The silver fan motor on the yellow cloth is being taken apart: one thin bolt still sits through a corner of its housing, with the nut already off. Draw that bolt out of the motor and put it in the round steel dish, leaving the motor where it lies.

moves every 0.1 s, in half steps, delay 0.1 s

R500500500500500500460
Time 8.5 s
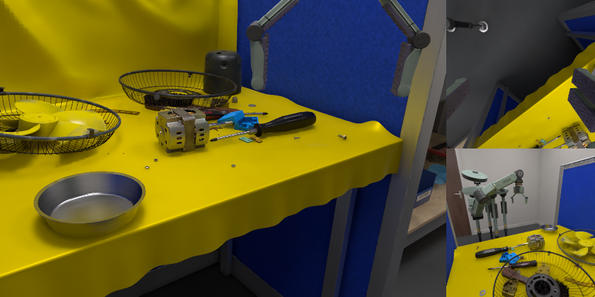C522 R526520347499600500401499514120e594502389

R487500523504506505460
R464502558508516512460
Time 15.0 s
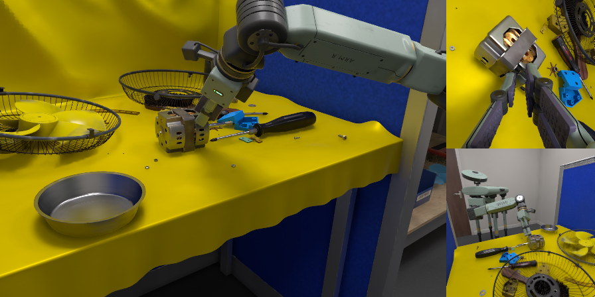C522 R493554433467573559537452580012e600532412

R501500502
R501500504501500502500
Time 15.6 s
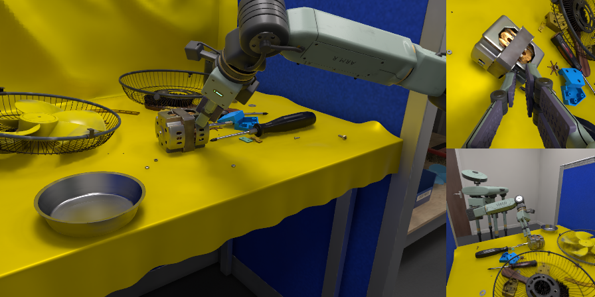C522 R494554434467573559547459578012e601533413

R504502499488528521500e499518503
R502502499488528521500
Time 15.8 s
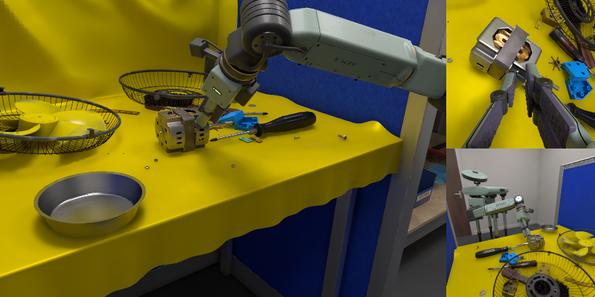C522 R495555434466573559558466574012e601535413

R501502497488528523500
R502504499487528523500
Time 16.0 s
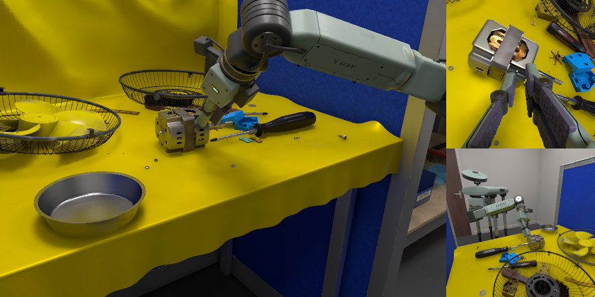C522 R495555434466573560567475569012e600536413

R500502500487528523500
R499502498488528523500
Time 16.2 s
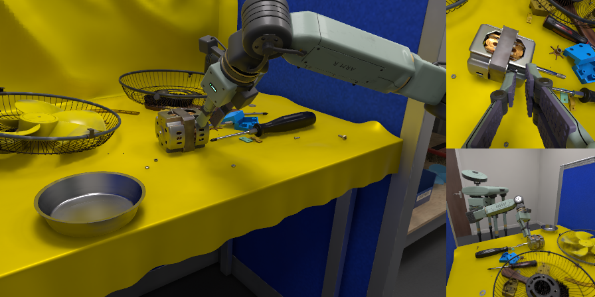C522 R495555434466573559576484563012e600538413

R501500496492522521500
R501498496495518523500
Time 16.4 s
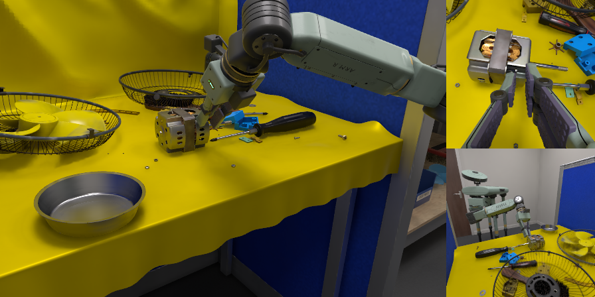C522 R495555433466573560583493555012e600539414

R501496497500508519500
R499498498506500513495
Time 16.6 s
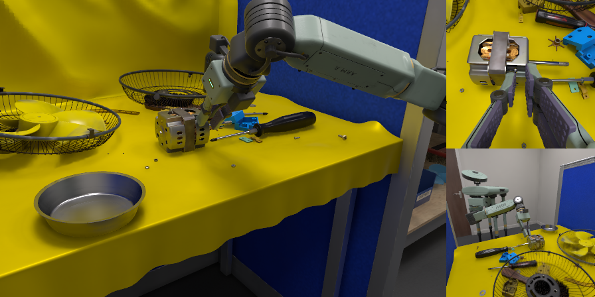C522 R495555433464571561586501550012e602540415

R498500501
R496502501
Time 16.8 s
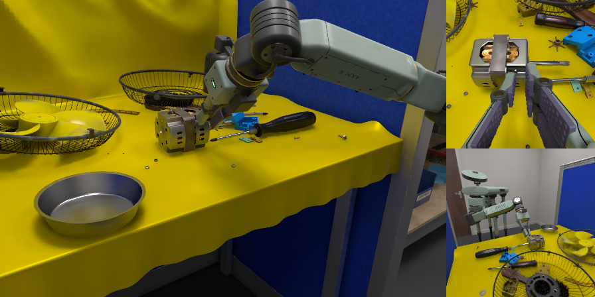C522 R495555433461568562586503551009e603541415

R496502499
R495502497
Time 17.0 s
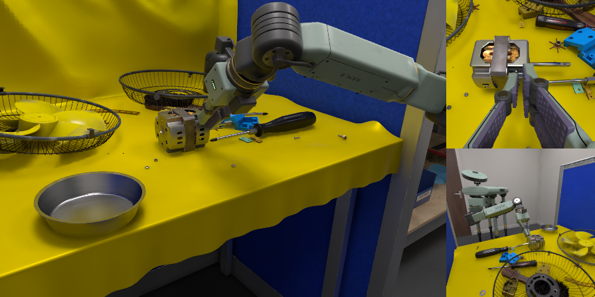C522 R495555433461567562586503551005e602541415

hold
hold
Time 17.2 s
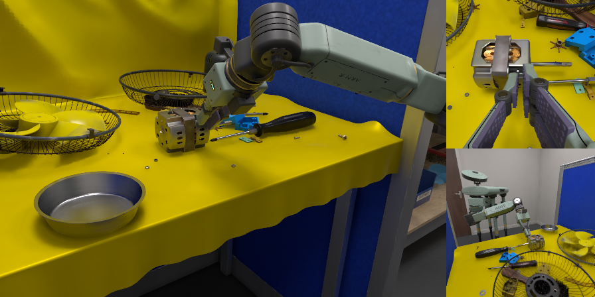C522 R494555433461567562586503551005e602541415

hold
R499496498498492486500
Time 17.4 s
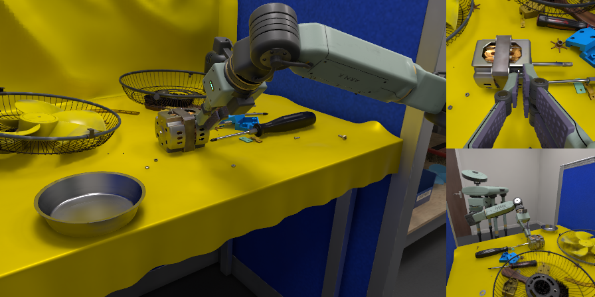C522 R494555433461567562586503551005e602541415

R501494497498486473500
R501494496503480470500
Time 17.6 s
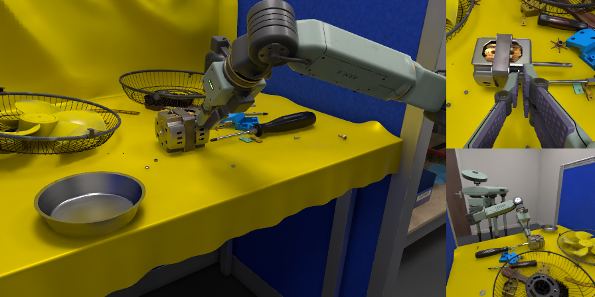C522 R494555432464572560583495555005e600539414

R501498497510476474508
R503498503513472477500
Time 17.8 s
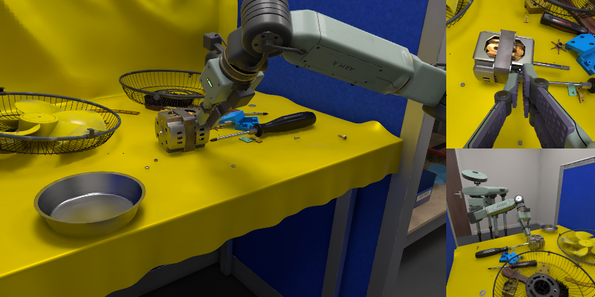C522 R494554432466573559577485562005e599537413

R506496504512472479500
R504496505512472477500
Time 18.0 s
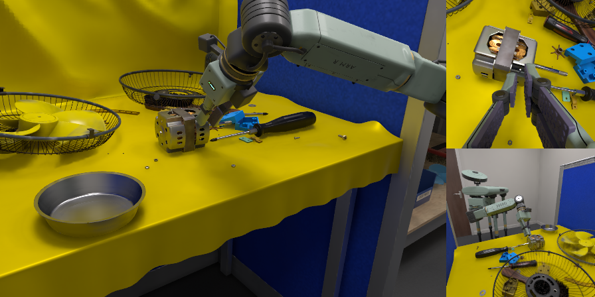C522 R495554433466573559569476569013e601535413

R501500504512472477500
R497500505514472479500
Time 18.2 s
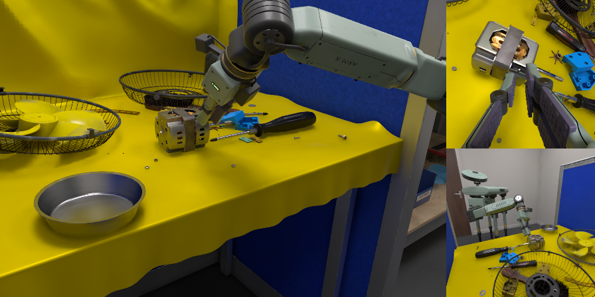C522 R495554433466573559559468574013e601534413

R497500503512474479500
R497500503511478482500
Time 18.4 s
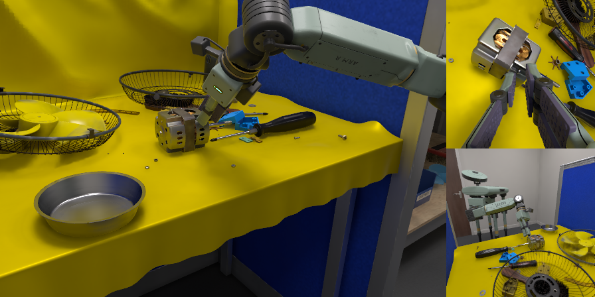C522 R494554433466573559549460578013e601533413

R497502505508482485500
R497504505504490492500
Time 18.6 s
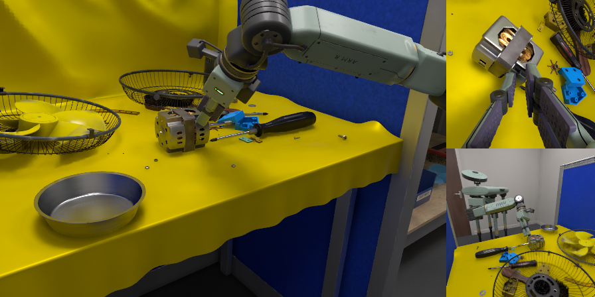C522 R494554434466573559540455579013e601532413

R499504503
R501502502497506505500
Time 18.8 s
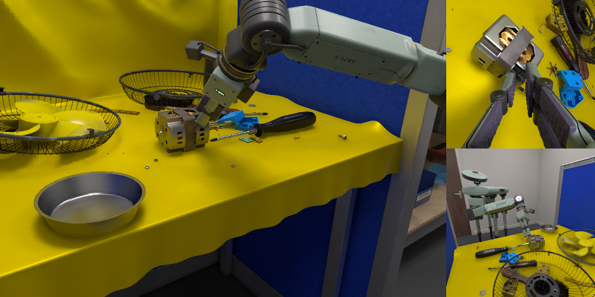C522 R494554434466573559539454580013e601532413

R503502503494514513500
R504502501491522518500
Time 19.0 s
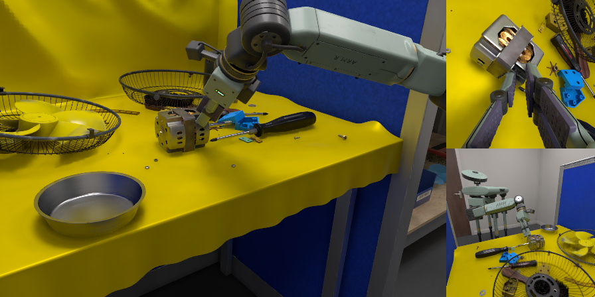C522 R494555434466573559544457579013e601533413

R504502499488526521500
R501502497486528521500
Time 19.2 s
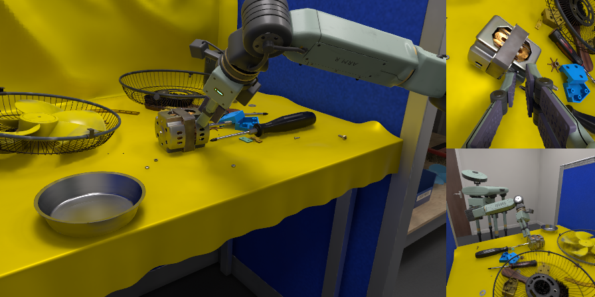C522 R495555434466573559555464576013e602534413

R502502499486528521500e499518503
R502502499488528523500
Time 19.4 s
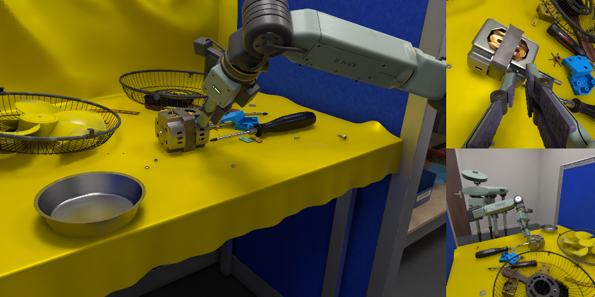C522 R495555434466573559565473571013e601535413

R501502497488528523500
R499502498488528521500
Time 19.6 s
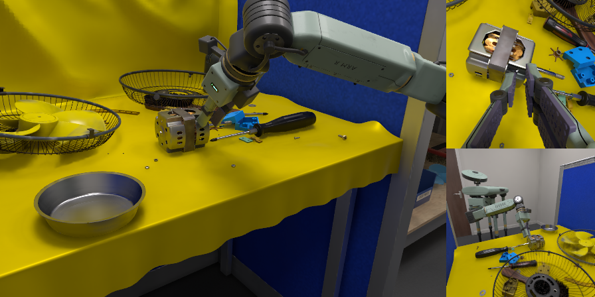C522 R495555434466573559574482565013e601537414

R499502498488526521500
R499502498491522518500
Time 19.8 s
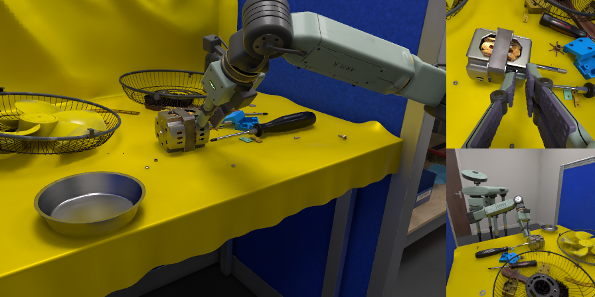C522 R495555434466573559581491558013e600538414

R501502497494516513500
R501498497497510511500
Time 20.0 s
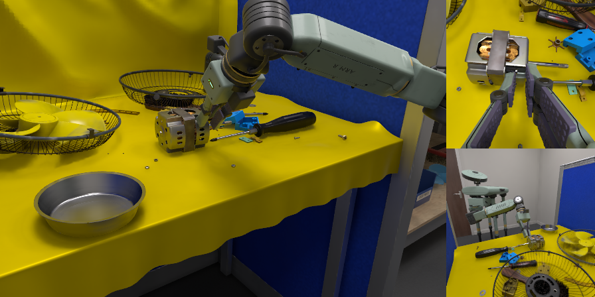C522 R495556434466573559585496553013e600539414

R501496497500504513500
R502496499504500513500
